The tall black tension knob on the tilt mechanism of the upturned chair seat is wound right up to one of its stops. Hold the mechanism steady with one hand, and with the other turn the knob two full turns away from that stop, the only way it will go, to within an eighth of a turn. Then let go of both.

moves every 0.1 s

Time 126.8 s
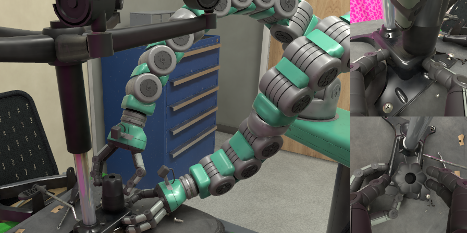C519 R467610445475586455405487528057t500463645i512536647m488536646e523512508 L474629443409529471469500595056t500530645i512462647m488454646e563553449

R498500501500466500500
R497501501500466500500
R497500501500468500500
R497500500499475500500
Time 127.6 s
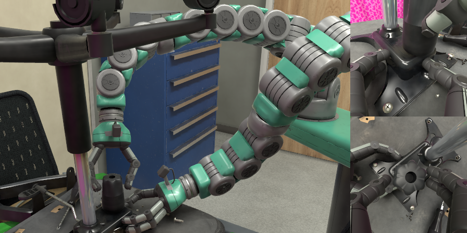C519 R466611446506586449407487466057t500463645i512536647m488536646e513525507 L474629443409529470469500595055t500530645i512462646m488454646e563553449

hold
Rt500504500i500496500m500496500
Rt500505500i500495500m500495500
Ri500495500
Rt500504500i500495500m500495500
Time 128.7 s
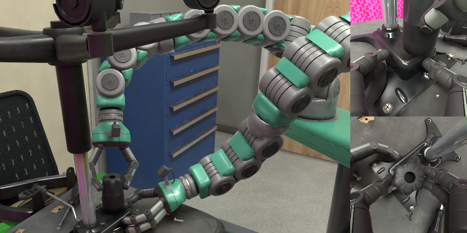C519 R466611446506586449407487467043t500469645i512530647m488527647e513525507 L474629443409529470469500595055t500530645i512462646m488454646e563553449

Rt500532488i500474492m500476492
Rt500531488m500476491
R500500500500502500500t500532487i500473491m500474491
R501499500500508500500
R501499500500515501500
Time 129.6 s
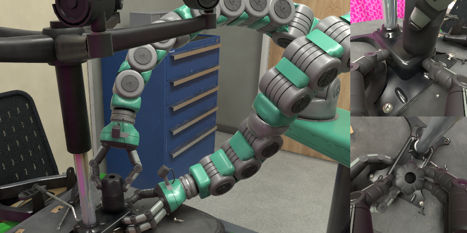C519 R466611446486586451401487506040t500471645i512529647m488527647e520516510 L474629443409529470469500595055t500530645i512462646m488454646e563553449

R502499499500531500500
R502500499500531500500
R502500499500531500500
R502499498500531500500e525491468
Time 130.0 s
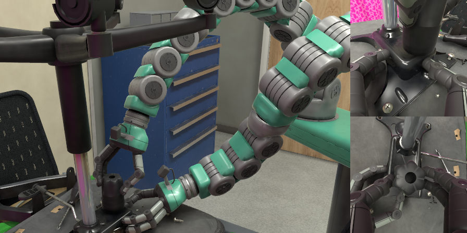C519 R467611445467586461412487546040t500471645i512529647m488527647e528509502 L474629443409529470469500595055t500530645i512462646m488454646e563553449

R501499498500530500500e526496466
R501499498500531500500e527500464
R501500498500531500500e526504463
R500499497500532500500e524509466
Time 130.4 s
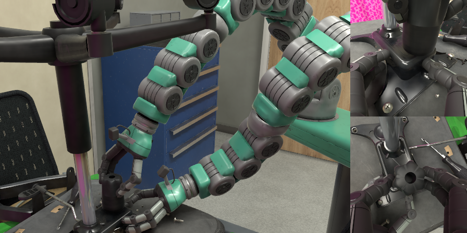C519 R467611445454586478438487578040t500471645i512529647m488527647e537509489 L474629443409529470469500595055t500530645i512462646m488454646e563553449

R500499497500532501500e521513468
R500500497500532501500
R500500497500532501500
R499500497500531500500
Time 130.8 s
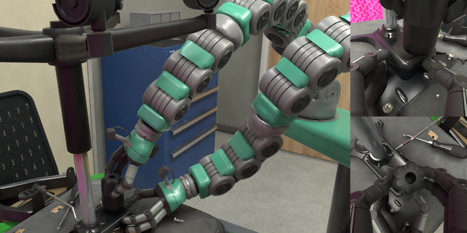C519 R467611445449586500477487596040t500471645i512529647m488527647e544515478 L474629443409529470469500595055t500530645i512462646m488454646e563553449

R499499498500525500500
R499499499500518500500
R499500499500511500500
hold
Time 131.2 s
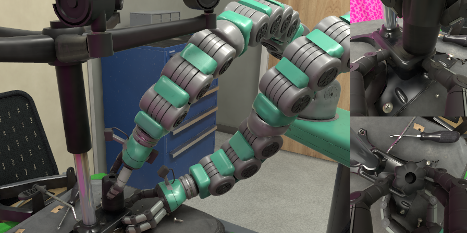C519 R467611444450586513503487599040t500471645i512529647m488527647e542521474 L474629443409529470469500595055t500530645i512462646m488454646e563553449

R499499500
hold
Rt500522493i500481495m500481494
Rt500507499i500494499m500494499
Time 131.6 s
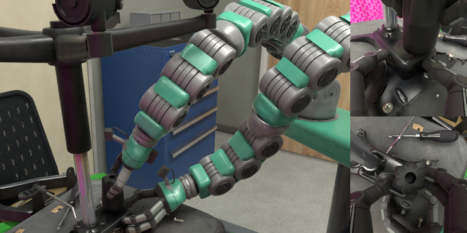C519 R467611444450586513503487599041t500471645i512529647m488527647e542521474 L474629443409529470469500595055t500530645i512462646m488454646e563553449

R499499500500500500500t500499500i500501500m500501500
R499500500500499500500t500499500i500501500m500501500
R499500500500497500500t500499500i500501500m500502500
R500500501500492500500t500498500i500502500m500502500
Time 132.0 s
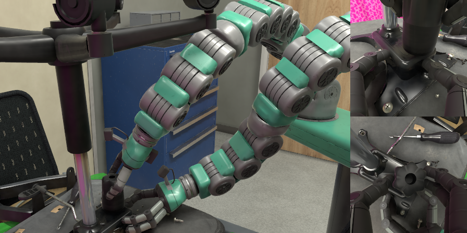C519 R467611444450586511500487599045t500468645i512531647m488530647e542520474 L474629443409529470469500595055t500530645i512462646m488454646e563553449

R500500501500485500500t500494500i500506500m500508500
R500500502500476500500t500493500m500507499
R500500503500469500500t500496500i500504499
R500500503500467500500i500501500m500501500
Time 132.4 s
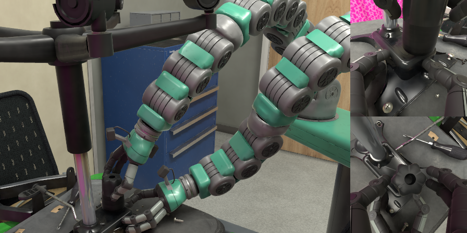C519 R467610445448585493465486593057t500462645i512536647m488536646e544514479 L474629443409529470469500595055t500530645i512462646m488454646e563553449

R500500502500467500500
R500501502500468499500
R500500503500469499500e476491534
R499499502500470500500e475496535
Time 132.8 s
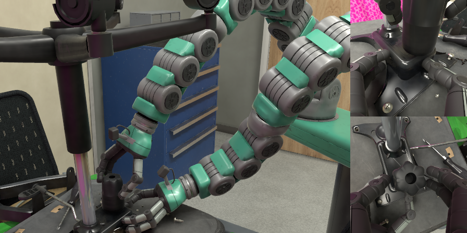C519 R467610445457586472429487569057t500462645i512536647m488536647e536509491 L474629443409529470469500595055t500530645i512462646m488454646e563553449

R498499503500470501500e474501536
R499501502500469500500e473506536 L499500501
R498501502500468500500e475510532
R498500501500467500500e477514527
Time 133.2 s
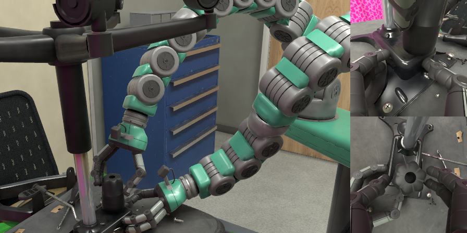C519 R467611445473586456406487532057t500462645i512536647m488536647e525511505 L474629443409529471469500595055t500530645i512462646m488454646e563553449

R497499500500466500500
R497501501500466500500 Li500504500
R497501501500466500500
R497500501500469500500
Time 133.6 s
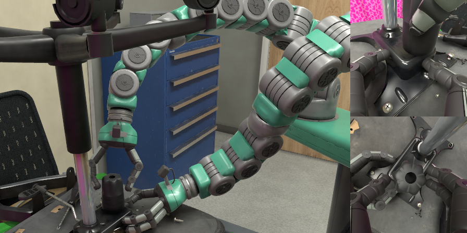C519 R466610446496586449402487486057t500462645i512536647m488536647e517519510 L474629443409529471469500595055t500530645i512462646m488454646e563553449

R497500500500475500500
R499500499499484500500 L498500501
R500500500500492500500
hold
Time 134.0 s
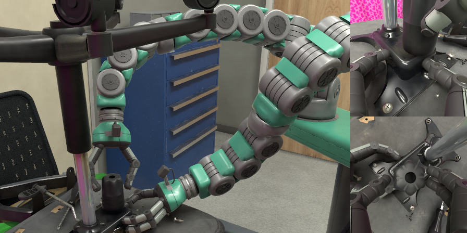C519 R466611446506586449407487466057t500462645i512536647m488536647e513525507 L474629443409529470469500595055t500530645i512462646m488454646e563553449

R500500500
hold
Rt500505501i500495500m500495500 L499500501
hold
Ri500494500m500495500
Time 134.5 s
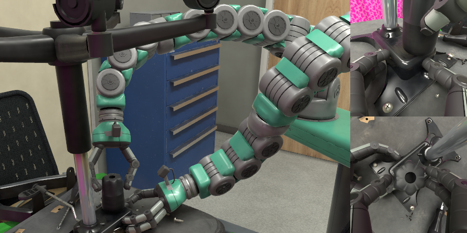C519 R466611446506586449407487466050t500466646i512533647m488533647e513525507 L474629443409529470469500595055t500530645i512462646m488454646e563553449

Rt500505500i500494500m500494500
Rt500500499i500494500m500494500
Ri500494500m500494500
Ri500499500m500494500
Rt500507499i500495499m500496499
Rt500520496i500486496m500488496
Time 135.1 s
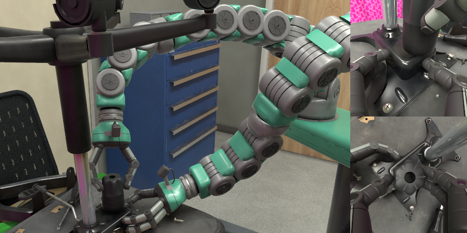C519 R466611446506586449407487466043t500467645i512528647m488526647e513525507 L474629443409529470469500595055t500530645i512462646m488454646e563553449

Rt500530490i500477492m500479492
R500500500500503500500t500533487i500474490m500476490
R500500500499509500500i500473490m500475491
R501499500499516500500
